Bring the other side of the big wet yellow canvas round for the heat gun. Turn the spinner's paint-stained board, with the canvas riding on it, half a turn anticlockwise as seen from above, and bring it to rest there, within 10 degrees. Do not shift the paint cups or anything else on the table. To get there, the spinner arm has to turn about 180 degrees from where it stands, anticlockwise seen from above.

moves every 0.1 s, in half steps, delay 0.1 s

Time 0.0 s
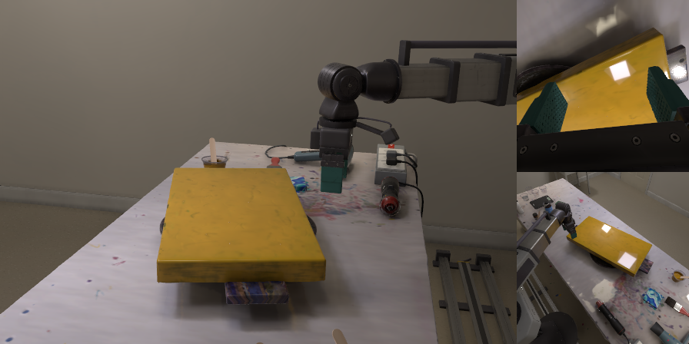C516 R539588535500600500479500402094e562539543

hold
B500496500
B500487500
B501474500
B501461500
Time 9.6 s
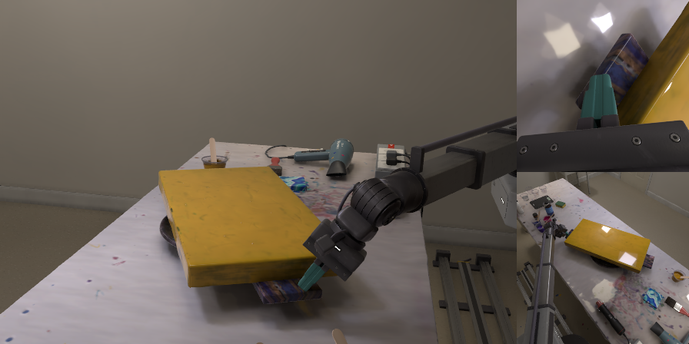C516 R525624500441581500424444532000e569585517

R604502561
R599502566498502501500
R597502571
R592502577
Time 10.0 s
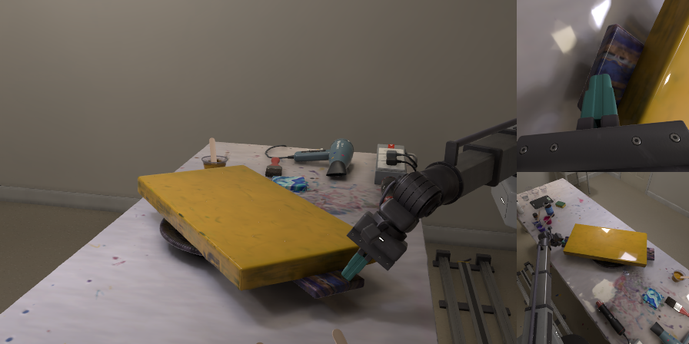C516 R546624512441580499424445534000e588585530

R586502583
R581502588502500499500
R576502594506500498500
R572502599508500498500
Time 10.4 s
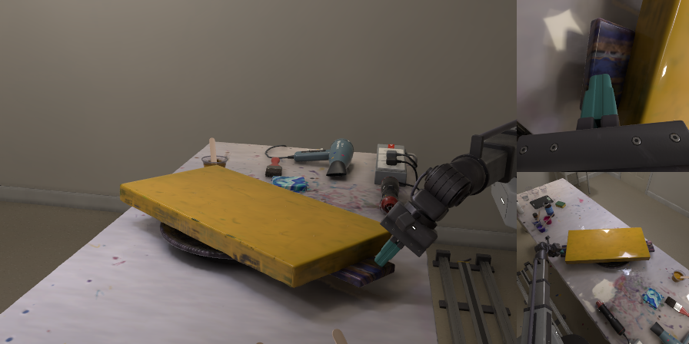C516 R563624528440580499424444534000e606585546

R562504602510500497500
R558504608511502497500
R549504613511506497500
R542504617513508496500
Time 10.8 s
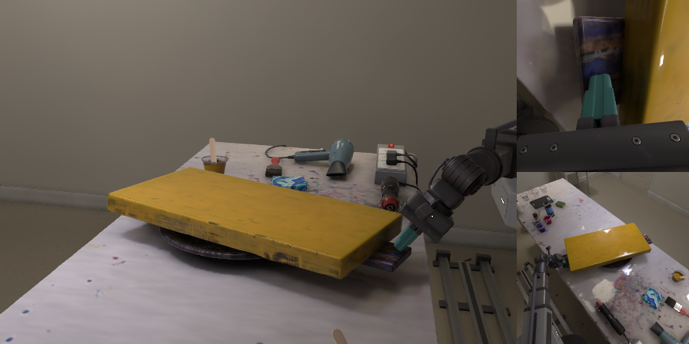C516 R576624549442581505423443530000e619585563

R534504619513512494500
R526504622513518494500
R521504623512524492500
R515502625512528492500
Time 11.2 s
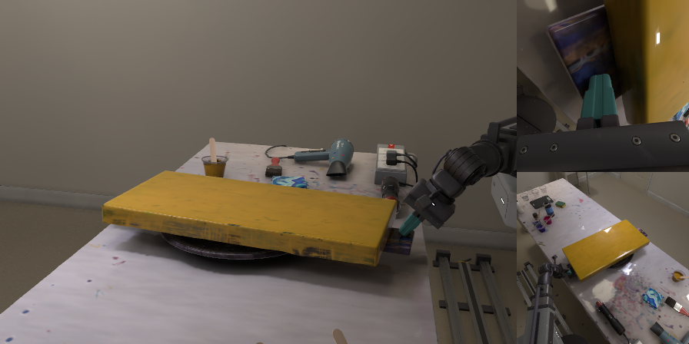C516 R583625572445582518424443532000e626585580

R512502624510534493500
R512500622511538495500
R504500618511540495500
R497500616510540493500
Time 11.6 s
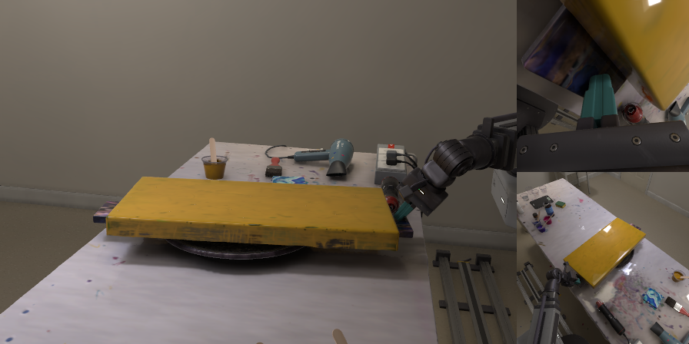C516 R586625596455582535430443544000e627585594

R488498619508540493500
R480498621507538494500
R469498620505530494500
R461500618505522494500
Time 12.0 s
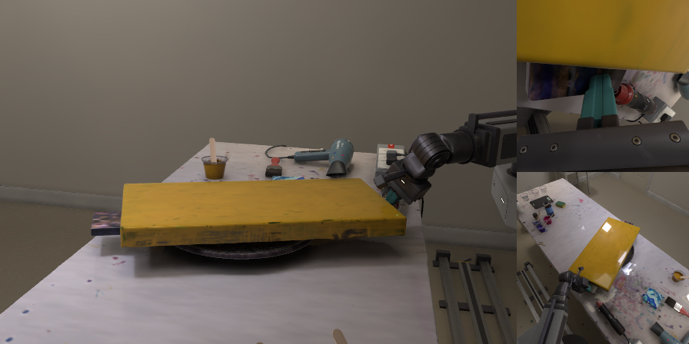C516 R584625620469582549441443558000e622585606

R453500613
R445500609500500500500
R438500605499486502500
R430500601499476504500
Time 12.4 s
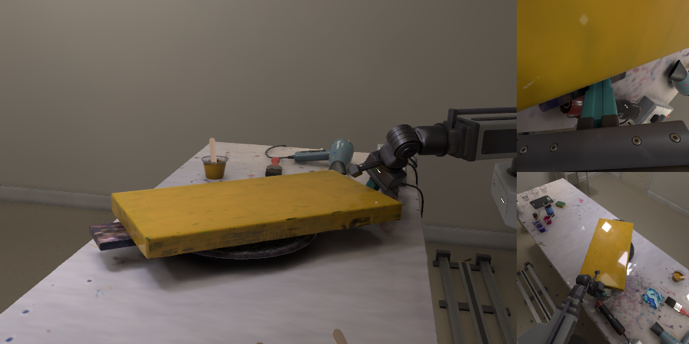C516 R575624642473582550443444560000e613585622

R426502593497468505500
R420502587497464503500
R417502579497462503500
R417502571497460503500
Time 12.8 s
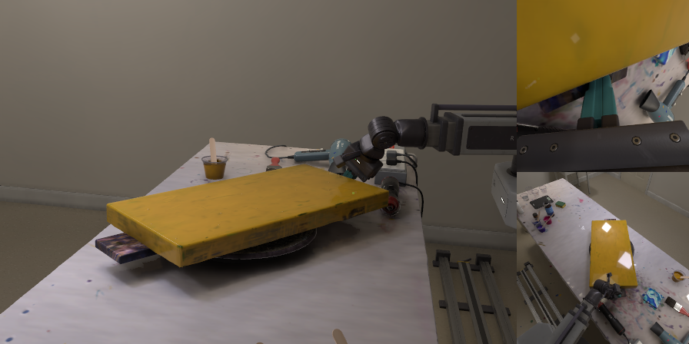C516 R561625661460582541433444548000e606585640

R417502563497460503500
R415502559497460503500
R410502554498460501500
R407502551498460501500
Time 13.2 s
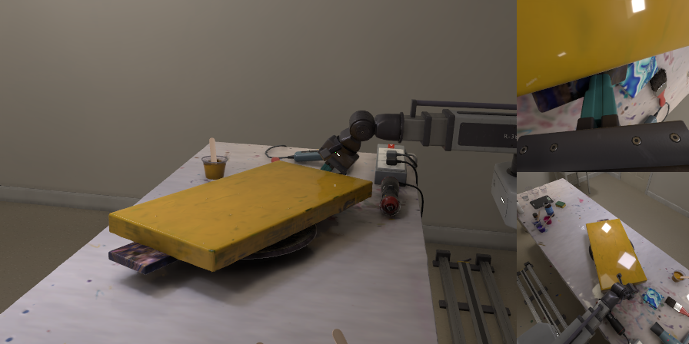C516 R545625673449582525423443530000e596585656

R400502549500460500500
R391500546500460500500
R385500541502462499500
R381500536502464499500
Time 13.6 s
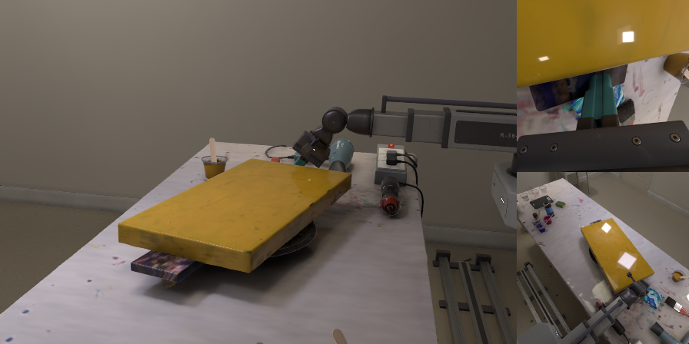C516 R526625683444582509418443508000e580585671

R381500528502466501500
R381500521504470501500
R387500513504474501500
R398500508504476501500
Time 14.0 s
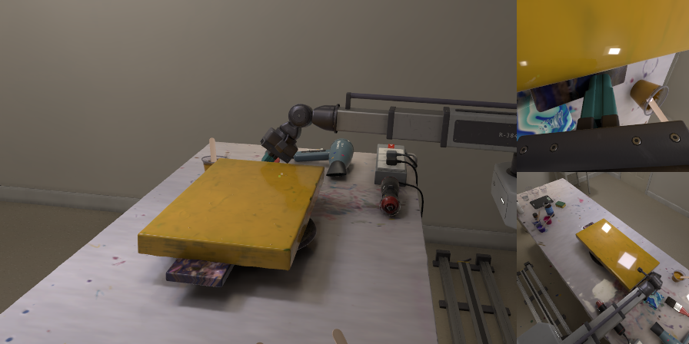C516 R503625688443582498419443489000e557585682

R411500502504480501500
R422500498504482501500
R434500497502486501500
R446500495502488501500
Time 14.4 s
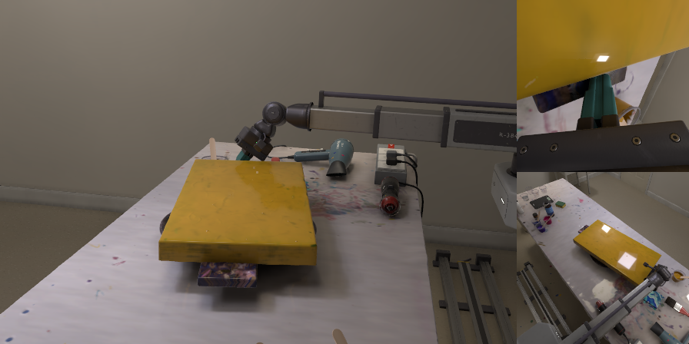C516 R486625689443582491421443477000e539585686

R459500496502492501500
R470500497502494501500
R482500497
hold
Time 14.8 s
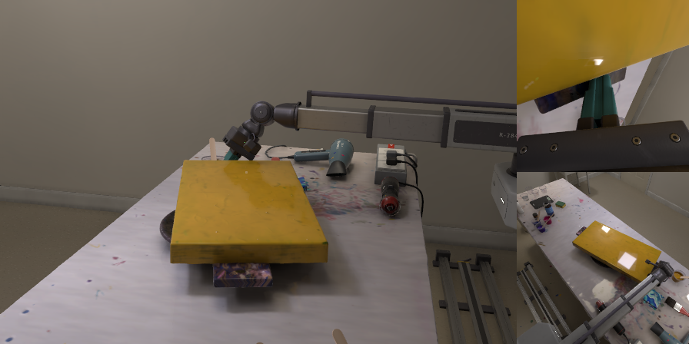C516 R478625688443582489423443472000e530585687

hold
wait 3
R500492500e498492501
R500478500e498478501
R500460500e501462502
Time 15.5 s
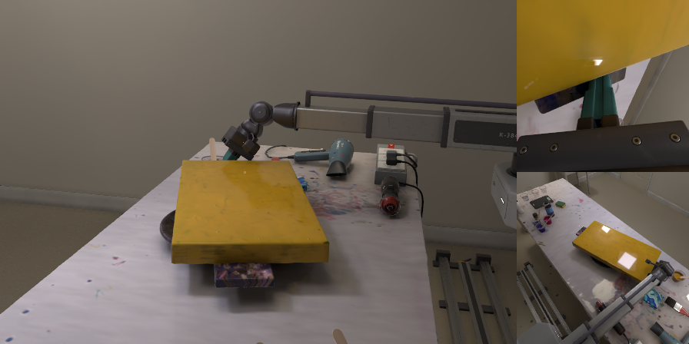C516 R478624688443582490423443472000e530585687

R500446500e502454501
R500438500e505450503
R500438500e505452503
R500442500e502452501
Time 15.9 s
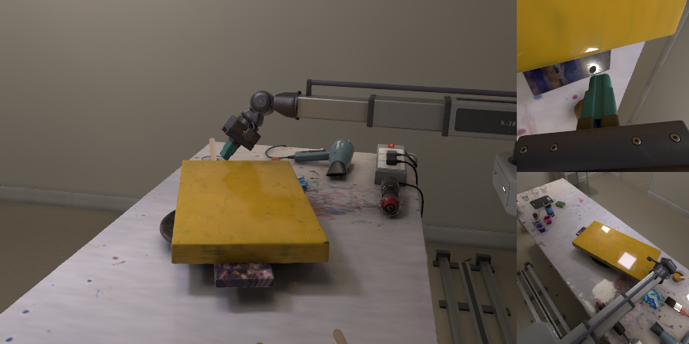C516 R478615688442581489424442472000e530576687

R500444500e498452501
R500444500e499452502
R500444500e498452501
R500452500e496452501
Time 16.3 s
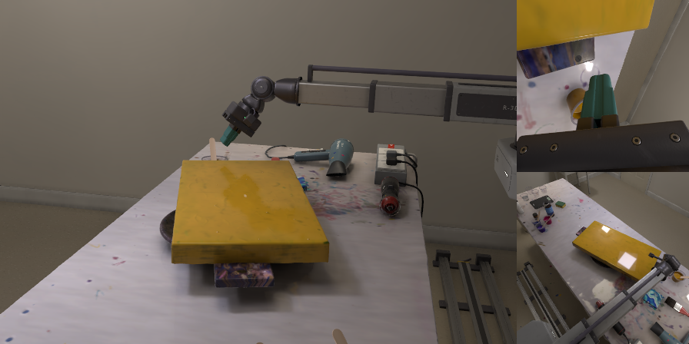C516 R478605688442581489424441472000e530566687

R500466500e494462500
hold
hold
hold
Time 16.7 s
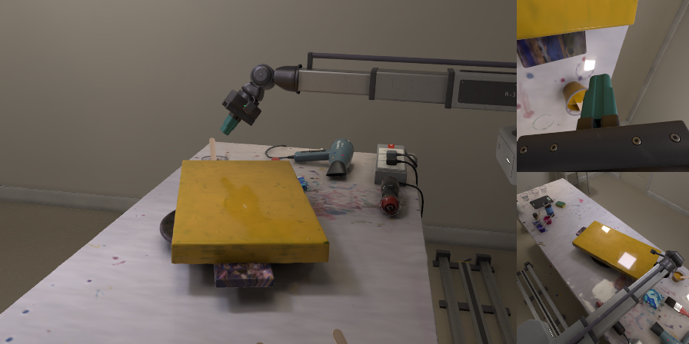C516 R478598688443582490423443472000e530558687

hold
hold
R520500498502500499540
R543498496502500501540
R572496491506502505540
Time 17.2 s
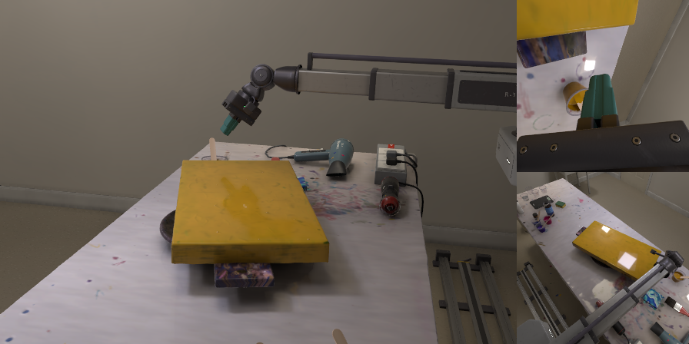C516 R479599688443582490423443472000e531559687

R592494487508502506540
R604494483510502505540
R604494485510502505540
R603496488510502505540
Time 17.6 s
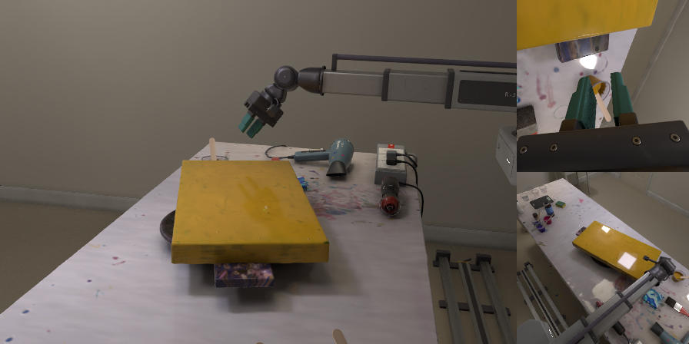C516 R496598685440580494425442470026e549559682

R605498487510502505540
R605496487509502503540
R601496488509500503540
R583496492509500503533
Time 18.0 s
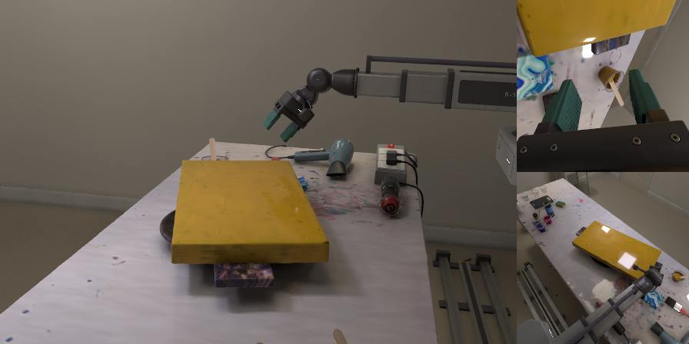C516 R517597683437578501426441467062e571559676

R563498494507500502500
R532500496
hold
hold
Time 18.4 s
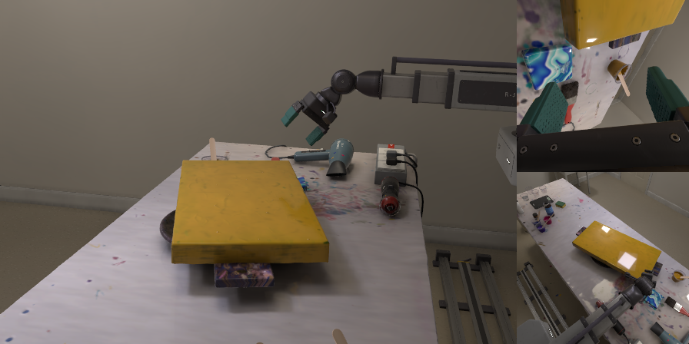C516 R530596681436576504428441464094e585559673

hold
hold
hold
hold
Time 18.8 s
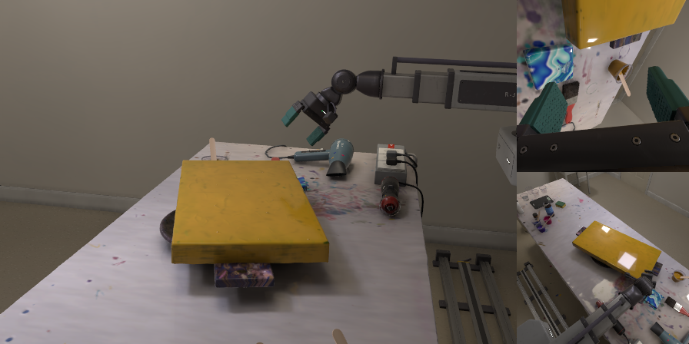C516 R530596682436577504427441464094e585559673

hold
hold
hold
hold
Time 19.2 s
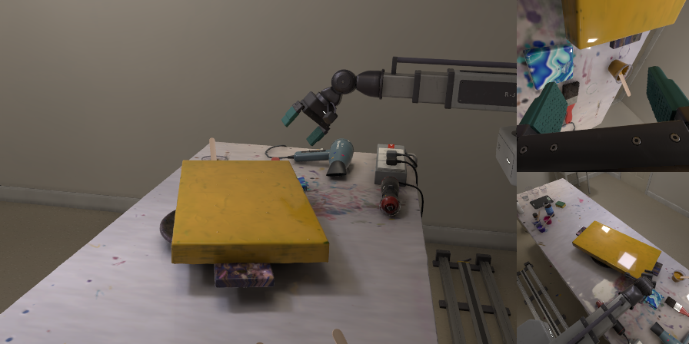C516 R530596682436577504427441464094e585559673

hold
hold
hold
hold
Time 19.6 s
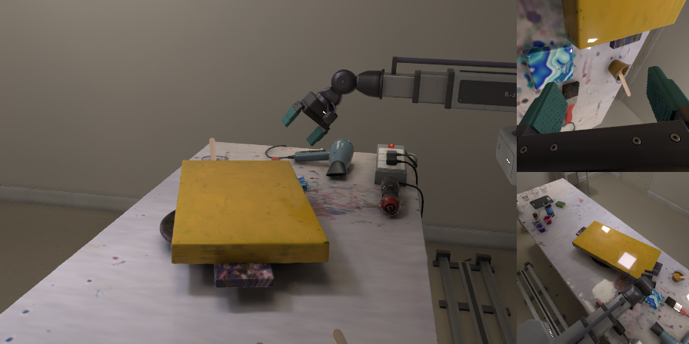C516 R530596682436577504427441464094e585559673

done
